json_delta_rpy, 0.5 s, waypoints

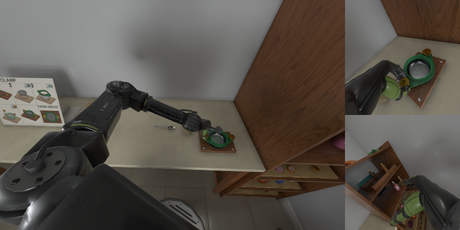R 207 -454 430, 80 47 -37, 53 -85 6, 96, tips 15 -12 123, 21 106 124, 4 106 125, -13 107 122, -28 104 102. L 490 54 70, -1 -23 -97, -100 4 0, 22, tips 20 -29 124, 24 -66 125, 5 -64 124, -10 -42 56, -22 -41 51. Base. Head 29 47. Camera 90 39 621, 59 33 -73, 49 -87 0

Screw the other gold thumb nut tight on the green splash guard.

{"right": {"position": {"x": 0.0, "y": -0.4, "z": -0.1}, "rotation": {"roll": 0.1, "pitch": 0.1, "yaw": 0.0}, "thumb": {"thumb_x": 0.0, "thumb_y": 0.1, "thumb_z": 0.0}}, "left": {"position": {"x": 0.5, "y": -1.7, "z": 1.1}, "rotation": {"roll": -0.4, "pitch": -0.3, "yaw": -7.9}, "grip": 0.06, "thumb": {"thumb_x": -2.0, "thumb_y": -10.6, "thumb_z": -2.9}, "index": {"index_x": -0.7, "index_y": 5.0, "index_z": -1.1}, "middle": {"middle_x": 0.3, "middle_y": 5.3, "middle_z": -1.2}, "ring": {"ring_x": -0.3, "ring_y": -1.2, "ring_z": -0.2}, "little": {"little_x": 0.3, "little_y": -0.3, "little_z": -0.4}}, "base": {"forward": -0.1, "left": -0.1, "turn_left": 0.0}}
